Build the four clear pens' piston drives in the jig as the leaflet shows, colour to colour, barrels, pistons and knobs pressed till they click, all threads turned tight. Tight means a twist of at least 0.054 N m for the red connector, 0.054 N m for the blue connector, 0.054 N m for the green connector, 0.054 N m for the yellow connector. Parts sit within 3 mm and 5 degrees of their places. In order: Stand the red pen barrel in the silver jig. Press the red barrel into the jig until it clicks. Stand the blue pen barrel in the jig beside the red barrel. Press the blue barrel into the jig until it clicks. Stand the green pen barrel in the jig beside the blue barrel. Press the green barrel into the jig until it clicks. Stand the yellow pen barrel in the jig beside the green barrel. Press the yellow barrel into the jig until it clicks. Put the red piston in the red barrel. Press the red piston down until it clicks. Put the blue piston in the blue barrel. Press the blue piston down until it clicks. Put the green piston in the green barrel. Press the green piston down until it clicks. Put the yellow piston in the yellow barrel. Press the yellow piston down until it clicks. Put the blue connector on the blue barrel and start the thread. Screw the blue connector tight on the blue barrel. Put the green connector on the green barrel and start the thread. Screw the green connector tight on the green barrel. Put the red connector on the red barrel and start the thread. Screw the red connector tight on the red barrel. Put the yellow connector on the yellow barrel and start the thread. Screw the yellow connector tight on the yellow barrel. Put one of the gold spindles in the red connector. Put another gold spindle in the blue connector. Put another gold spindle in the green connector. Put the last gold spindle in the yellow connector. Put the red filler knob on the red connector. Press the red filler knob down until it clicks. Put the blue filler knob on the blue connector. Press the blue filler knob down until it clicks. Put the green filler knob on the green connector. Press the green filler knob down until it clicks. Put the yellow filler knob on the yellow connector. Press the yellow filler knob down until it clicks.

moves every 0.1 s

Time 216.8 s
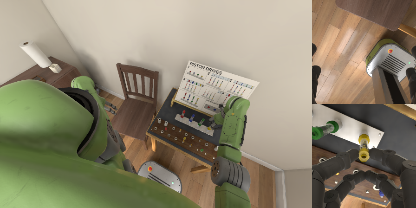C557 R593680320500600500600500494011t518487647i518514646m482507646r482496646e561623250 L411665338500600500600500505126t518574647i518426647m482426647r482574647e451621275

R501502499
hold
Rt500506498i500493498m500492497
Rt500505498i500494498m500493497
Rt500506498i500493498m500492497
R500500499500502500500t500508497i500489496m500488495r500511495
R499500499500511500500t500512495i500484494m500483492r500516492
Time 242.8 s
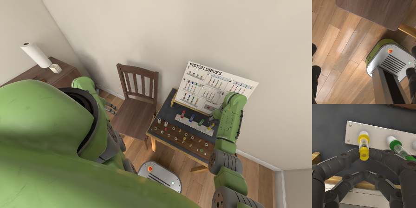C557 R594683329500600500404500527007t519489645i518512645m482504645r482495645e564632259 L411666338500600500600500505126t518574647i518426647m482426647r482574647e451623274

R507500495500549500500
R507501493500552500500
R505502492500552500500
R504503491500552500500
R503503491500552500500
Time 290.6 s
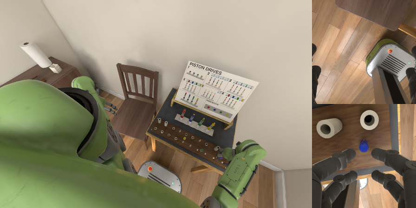C557 R601699274500600500580500440020t519482647i518518647m482519646r482482646e547637219 L411665338500600500600500505126t518574647i518426647m482426647r482574647e451623275

R500506499500496499500
R500502499
hold
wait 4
R499500500
hold
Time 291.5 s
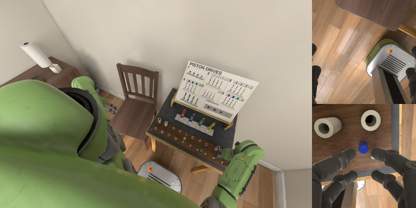C557 R601701274500600500582500442020t519482647i518518647m482519646r482482646e547638218 L411666338500600500600500505126t518574647i518426647m482426647r482574647e451623275

hold
hold
R501507500e501508501
R501512500e501508501
R501510499
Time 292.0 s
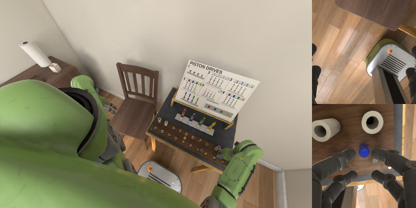C557 R601702274500600500582500442020t519482647i518518647m482519646r482482646e547638219 L411664338500600500600500505126t518574647i518426647m482426647r482574647e451622275

R501505499t500503500i500497500m500498500r500502500
R500504499t500505500i500495500m500496500r500504500
R499503499t500505500r500504500
Rt500505500i500495500m500496500r500504500
Rt500501500i500499500m500496500r500504500
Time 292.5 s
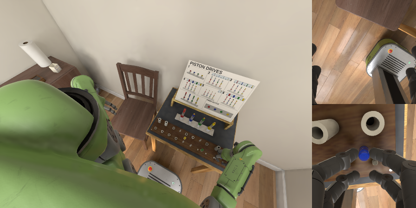C557 R601704274500600500582500442012t519486647i518515647m482515646r482486646e547639219 L412664338500600500600500505126t518574647i518426647m482426647r482574647e451622275

Rm500496500r500504500
Ri500500499m500496500r500505500
Rm500496500r500505500
Rm500496500r500505500
Rm500495500r500505500
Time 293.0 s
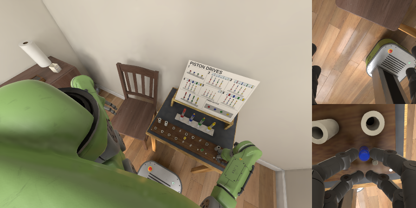C557 R601704274500600500582500442013t519486647i518515646m482509646r482492647e547639219 L411664338500600500600500505126t518574647i518426647m482426647r482574647e451622275

Rm500495500r500504500
Rt500502500m500499500r500501500
Rt500505498i500494498m500495497r500505497
R500499500500502500500r500506497
R499493501500513500500
R497484503500525500500t500504499i500493498m500495498r500506498
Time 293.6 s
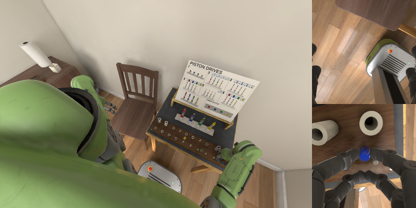C557 R601703274500600500577500436011t519488646i518515646m482507646r482494646e547639219 L411664338500600500600500505126t518574647i518426647m482426647r482574647e451622275

R493470508500530501500m500494498
R490460513500531501500t500505498i500491497m500493497r500507497
R486456523500531500500t500507497i500491497m500491496r500508496
R481457532500531500500t500508497i500490496m500490496r500510495
R477461540500532500500t500508497i500488496m500489495r500511495
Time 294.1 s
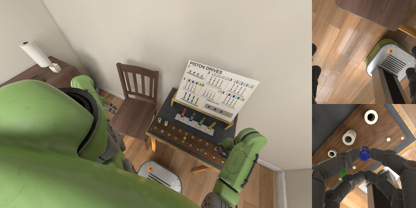C557 R595683284501600500531500405010t519488646i518514646m482507646r482495646e550635223 L412664338500600500600500505126t518574647i518426647m482426647r482574647e451622275

R474468543500532501500t500509496i500487495m500488494r500512494
R473473546500531501500
R473477548500531501500
R473480549501531500500i500487495e505486538 Le500501500
R472483550501531500500e503485540
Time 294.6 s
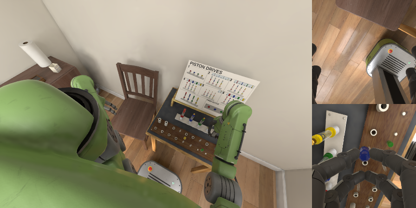C557 R582671307500600499478500402009t519488646i518514646m482506646r482495646e555630240 L411664338500600500600500505126t518574647i518426647m482426647r482574647e451622275

R472487550501531500500e501488541
R473490550501531501500
R475492548501531501500
R477495545501531500500
R482499538501531500500
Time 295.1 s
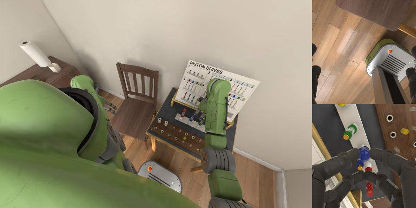C557 R566664336500600499425500434009t519488646i518514646m482506646r482495646e554624263 L411664338500600500600500505126t518574647i518426647m482426647r482574647e451622275

R487502530501530500500
R492504521502526500500
R496506512502520500500
R499506505501512500500
R500505501
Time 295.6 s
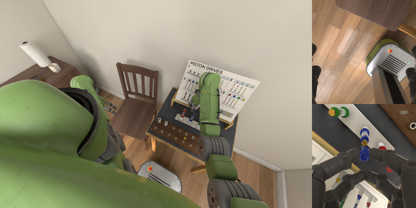C557 R561667346500600500405500470009t519488646i518514646m482506646r482495646e552623272 L411664338500600500600500505126t518574647i518426647m482426647r482574647e451622275

hold
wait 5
R501499498
hold
hold
hold
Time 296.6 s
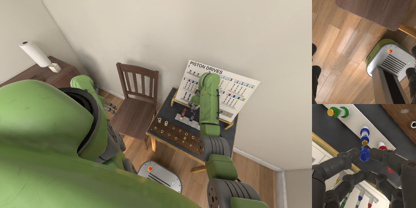C557 R561667347500600500404500471009t519488646i518514646m482506646r482495646e552623272 L411664338500600500600500505126t518574647i518426647m482426647r482574647e451622275

R501505495
R502510492
R502511493
R501509497
R500508498
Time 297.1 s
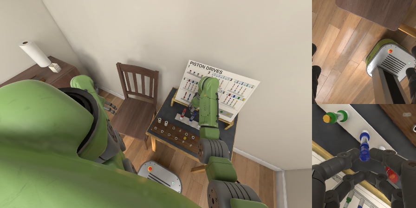C557 R561672345500600500404500471009t519488646i518514646m482506646r482495646e552626270 L411664338500600500600500505126t518574647i518426647m482426647r482574647e451622275

R500508498
R500506499
R500504499t500506498i500489496m500491496r500509496
Rt500502499i500496499m500497499r500503499
R501498498t500499500i500501500m500501500r500499500
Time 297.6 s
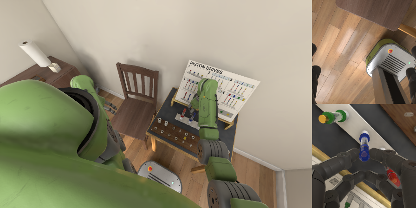C557 R561675345500600500404500471010t519487647i518514646m482507646r482495646e552627269 L411664338500600500600500505126t518574647i518426647m482426647r482574647e451622275

Rt500499500m500501500r500499500
Rt500499500i500502500m500502500r500498500
Rt500498500i500502500m500502500r500498500
R500499499t500494500i500506500m500507500r500493500
Rt500495500i500505500m500508500r500490500
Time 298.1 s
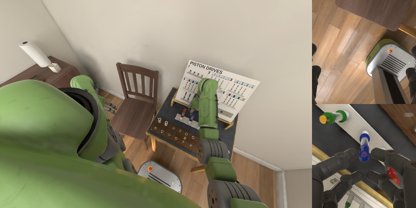C557 R562674345500600500404500471019t519483647i518519647m482512646r482490646e552627269 L411664338500600500600500505126t518574647i518426647m482426647r482574647e451622275

Rt500497500i500503500m500508500r500490500
Ri500499500
R500498499
R499495500i500498500
R499492501t500506500i500495500m500496500r500504500
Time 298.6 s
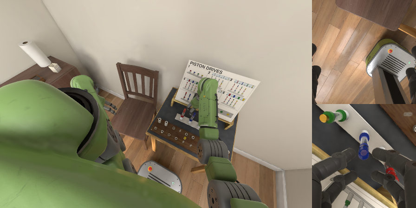C557 R561674345500600500404500471022t519481647i518519646m482518646r482482646e552627270 L411664338500600500600500505126t518574647i518426647m482426647r482574647e451622275

R500490500
R500491499i500495500
R501494499t500506500i500495500m500496500r500504500
Rt500505500i500495500m500496500r500504500
R500500498t500505500i500495500r500504500
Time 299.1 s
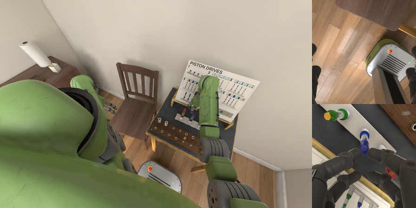C557 R561670345500600500404500471005t519491647i518512647m482512646r482488646e552625270 L411664338500600500600500505126t518574647i518426647m482426647r482574647e451622275

R500503498t500506500i500495500m500496500r500504500
R500506498i500495500m500496500r500504500
R501507498i500495500m500496500r500504500
R501510497i500499499m500496500r500505500
R501514496i500499499m500496500
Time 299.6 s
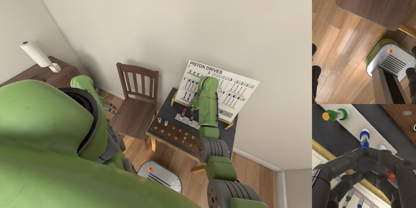C557 R562672346501600501404501471000t519496647i518510647m482507647r482493647e553626271 L412664338500600500600500505126t518574647i518426647m482426647r482574647e451622276

R501517496t500507497i500489495m500493497r500508496
R501519495
R500520494t500505498
hold
hold
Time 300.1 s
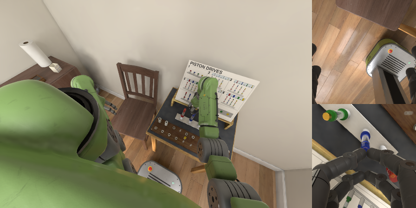C557 R562672347501600501404502471000t519496645i518511647m482506646r482494646e553626272 L412664339500600501600500505126t518574647i518426647m482426647r482574647e452623276

R501520495
hold
hold
R500514495
R500508496500500502500
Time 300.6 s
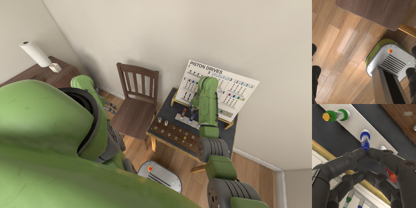C557 R562672346501600500404501471000t519496645i518511647m482506646r482494646e553626272 L412664339500600500600500505126t518574647i518426647m482426647r482574647e451622276

R500503498
R500497498i500488496r500506497
R500492495t500501499i500493497m500498498r500502498
R502488491501501500500t500492500i500502499m500506500r500494500
R505489477501502500500t500486501i500509500m500511501r500488501
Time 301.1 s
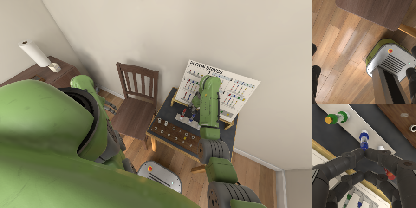C557 R561669344500600500404500471000t519494646i518508646m482507645r482493645e552625269 L411664338500600500600500505126t518574647i518426647m482426647r482574647e451622275

R509493463500503500500i500510500m500511501
R512500452500503500500i500508501
R513506446500504500500t500497500
R513512444499505500500
R513517446499505500500
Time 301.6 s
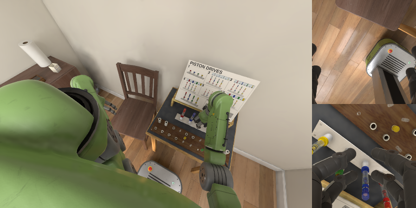C557 R567670320500600501403500478020t519482647i518518647m482518646r482482647e552633248 L411664338500600500600500505126t518574647i518426647m482426647r482574647e451622275

R512524449499504500500
R512530452499505500500
R511535458499505500500
R508538465499504500500
R505537476499503500500
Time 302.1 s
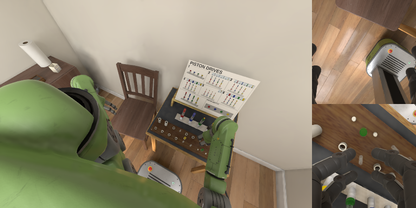C557 R573686297500600501401500486020t519482647i518518647m482518646r482482647e549643226 L412664338500600500600500505126t518574647i518426647m482426647r482574647e451622276

R504532485499503500500
R502524493500503500500
R501517497
R500511498
R500506498
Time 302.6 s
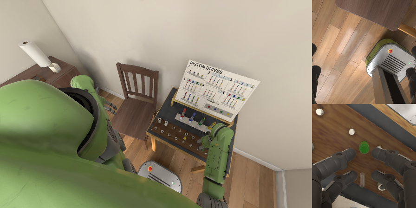C557 R574698293500600500401500489020t519482647i518518647m482518646r482482647e548646221 L412664338500600500600500505126t518574647i518426647m482426647r482574647e451622275

R500502499
hold
R500500499
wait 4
R500506499
R499511500
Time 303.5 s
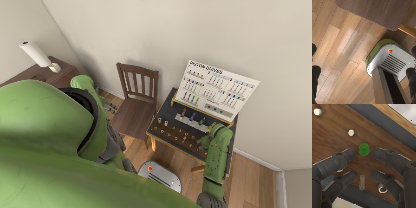C557 R574700293500600500401500489020t519482647i518518647m482518646r482482647e548646221 L412664338500600500600500505126t518574647i518426647m482426647r482574647e451622275

R499510500
R500505499t500503500i500497500m500498500r500503500
R500503499t500505500i500495500m500496500r500505500
R500502499t500505500i500494500m500496500
Rt500505500i500494500m500496500r500505500
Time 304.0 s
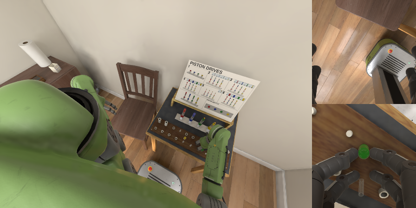C557 R574704293500600500401500489013t519486647i518515647m482515646r482486647e548647221 L412664338500600500600500505126t518574647i518426647m482426647r482574647e451622275

Rt500501500i500499500m500495500r500505500
Rr500505500
Rt500500499m500495500r500505500
Rm500495500r500505500
Rm500495500r500505500
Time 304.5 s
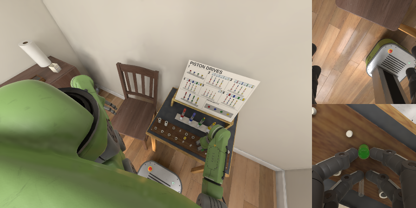C557 R574704293500600500401500489013t519485647i518515647m482509647r482493647e548647221 L412664338500600500600500505126t518574647i518426647m482426647r482574647e451622275

Rm500495500
Rt500503499i500495498m500497498r500503498
Rt500506498i500490496m500493496r500508496
Rt500510496i500485494m500488493r500513493
hold
Rt500510496
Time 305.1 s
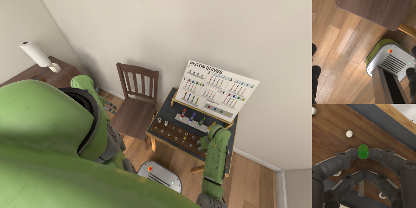C557 R574704293500600500401500489010t519486646i518513646m482506645r482495646e548647221 L412664338500600500600500505126t518574647i518426647m482426647r482574647e451622275

R500496499
R500490499
R500478501
R501465504
R501456510
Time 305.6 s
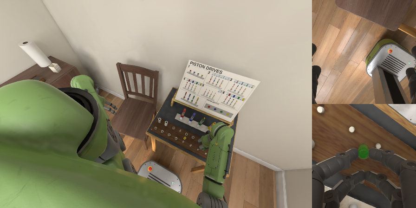C557 R574697294500600500401500489010t519487646i518513646m482506645r482495646e548646223 L412664338500600500600500505126t518574647i518426647m482426647r482574647e451622275

R502452518
R503454527
R503458535
R503464542
R504470546
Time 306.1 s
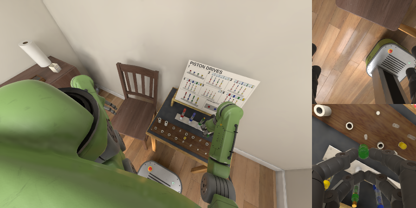C557 R575672310500600500401500489010t519487646i518513646m482506645r482495646e554636241 L412664338500600500600500505126t518574647i518426647m482426647r482574647e451622275

R505477547
R504483546
R504489542
R503496535
R502501525
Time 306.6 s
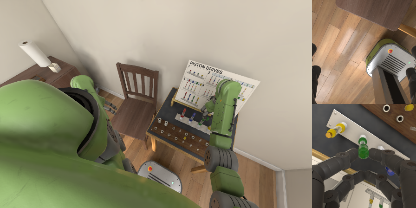C557 R577664333500600499401499489010t519487646i518513646m482506645r482495646e558626263 L411664338500600500600500505126t518574647i518426647m482426647r482574647e451622275

R502505516
R502507508
R501506502
R500504499
hold
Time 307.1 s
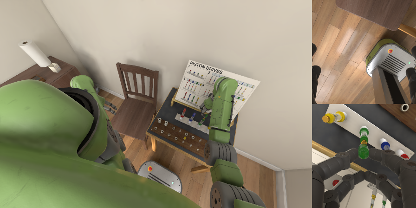C557 R577667339500600500401500489010t519487646i518513646m482506645r482495646e559626267 L411664338500600500600500505126t518574647i518426647m482426647r482574647e451622275

hold
hold
R501505497
R500510496
R500511496
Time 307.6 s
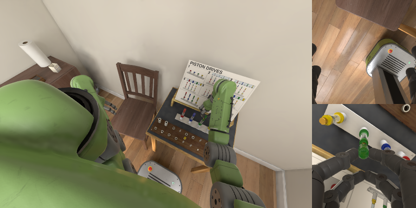C557 R577670338500600500401500489010t519487646i518513646m482506645r482495646e559628266 L411664338500600500600500505126t518574647i518426647m482426647r482574647e451622275

R500509498
R500508498
R500507497
R500507497
R501505498t500507497i500490496m500491496r500509495
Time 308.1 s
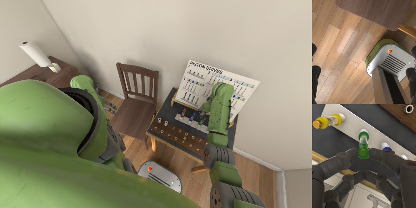C557 R577675337500600500401500489010t519487646i518513646m482506645r482495646e559630265 L411664338500600500600500505126t518574647i518426647m482426647r482574647e451622275

R501501499t500502499i500497499m500497499r500503499
R501499498t500499500i500501500m500501500r500499500
Rt500499500i500501500r500499500
R500499499t500498500i500502500m500502500r500498500
Rt500497500i500502500m500502500r500498500
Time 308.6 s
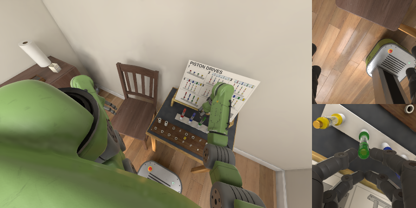C557 R577674337500600500401500489015t519484646i518515647m482508646r482493646e559630265 L411664338500600500600500505126t518574647i518426647m482426647r482574647e451622275

Rt500495500i500505500m500507500r500494500
Ri500504500m500509500r500490500
Rt500499500i500502500
Rm500505501r500493500
R501496498
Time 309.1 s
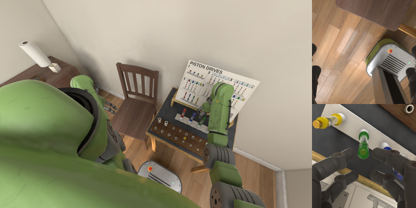C557 R577674337500600500401500489022t519481646i518519647m482517646r482483646e559630265 L411664338500600500600500505126t518574647i518426647m482426647r482574647e451622275

R501493498t500502500i500497500m500499501r500502500
R501491498t500505500i500495500m500495500r500504500
R500490499i500495500
R500493499t500505500i500495500m500494500r500504500
Rt500504500i500495500m500495500r500504500
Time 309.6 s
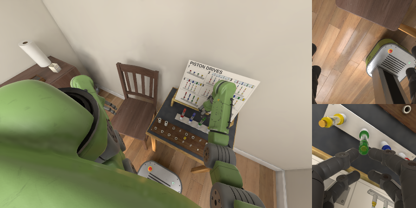C557 R577671337500600500401500489011t519486646i518514647m482513647r482486646e559629265 L411664338500600500600500505126t518574647i518426647m482426647r482574647e451622275

Rt500504500i500495500m500495500r500504500
R500500499t500504500i500495500m500495500r500504500
R500503498t500504500i500495500m500495500r500504500
R500507498t500504500i500495500m500495500r500504500
R501509498t500504500i500496500r500504500
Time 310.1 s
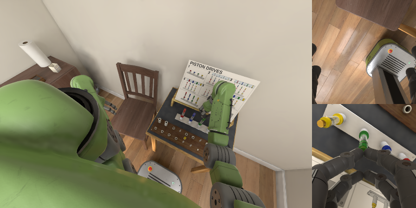C557 R578672338500600501401500489000t519493646i518508647m482506647r482492647e559629265 L411664338500600500600500505126t518574647i518426647m482426647r482574647e451622275

R501511497t500499500i500499499m500499499r500502500
R501515495t500505497i500490495m500491495r500508496
R501519495t500505498i500490496
R501519495m500491496
R501519495
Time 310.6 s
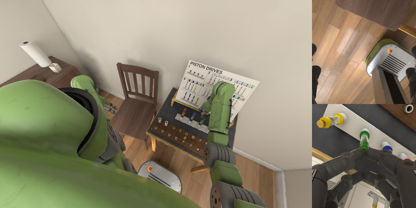C557 R579673339501600501401501489000t519494645i518509646m482505646r482493646e560630267 L412664339500600501600500505126t518574647i518426647m482426647r482574647e452623276

R501520495
hold
hold
R501514496
R500508497
R500502498
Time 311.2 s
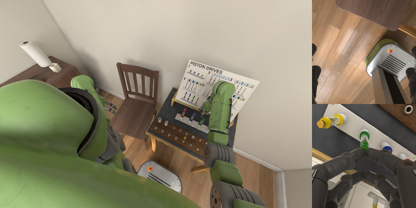C557 R578672338501600500401501489000t519494645i518509647m482505646r482493646e560629267 L412664339500600501600500505126t518574647i518426647m482426647r482574647e452622276

R500497498500502501500t500503499
R501492497501513500500t500500499i500494497m500497498r500503498
R499487494501524500500t500493500i500504499m500507500r500495500
R489488484501530500500t500489501i500512500m500513501r500490501
R478494475500531500500t500490501i500512501m500513501r500490501
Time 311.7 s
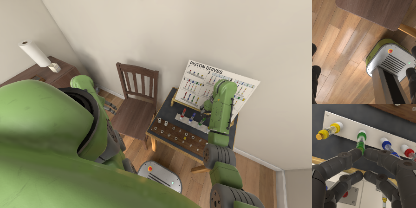C557 R576668335500600500402500519006t519488646i518510646m482509646r482489646e558630263 L411664338500600500600500505126t518574647i518426647m482426647r482574647e451622275

R469505468500531500500
R464514465500530500500m500504500
R465525465499530500500
R468532467499531501500
R474539472499531501500
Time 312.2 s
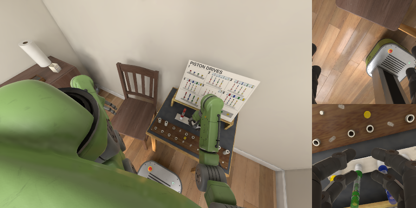C557 R559677318500600500428500569020t519482646i518518647m482518647r482482647e550642246 L412664338500600500600500505126t518574647i518426647m482426647r482574647e451622275

R481542477500531501500
R488539483500531500500
R494532488500530500500
R498524492500526501500
R500517494500520501500
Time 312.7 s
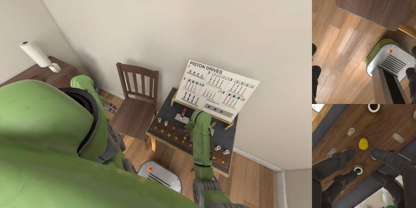C557 R552696310500600500473500596020t519482646i518518647m482518647r482482647e547648235 L412664338500600500600500505126t518574647i518426647m482426647r482574647e451622275

R501510497501511500500
R500506498501504500500
R500502499
R500500499500500500500
hold
hold
